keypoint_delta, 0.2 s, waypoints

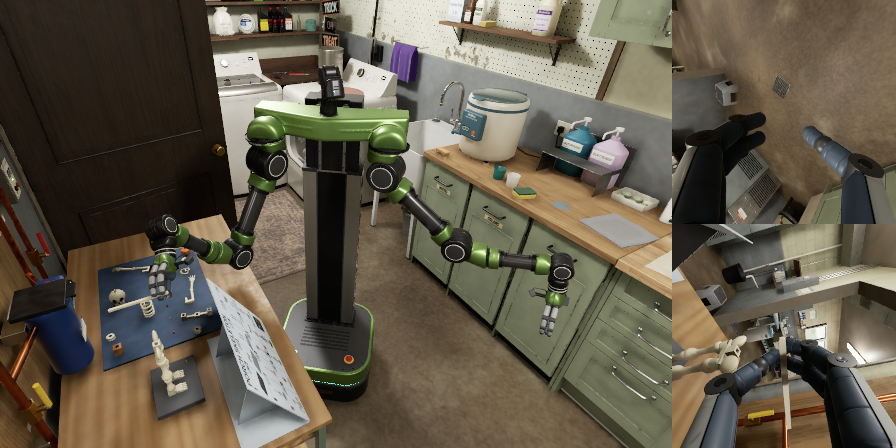R -473 761 781, 22 -1 -97, -14 -99 -3, 1, tips 0 -11 144, 12 8 146, -12 7 146. L 759 1041 913, -26 78 -57, 55 61 57, 40, tips 0 29 146, 12 -28 147, -12 -28 147. Base. Camera 1069, 1 55 83, 100 -2 0

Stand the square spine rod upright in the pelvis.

R508464483507472501493487500t500519491i500485493m500484492 L500500500503503502498497497t500499500i500500500m500500500 B500500500
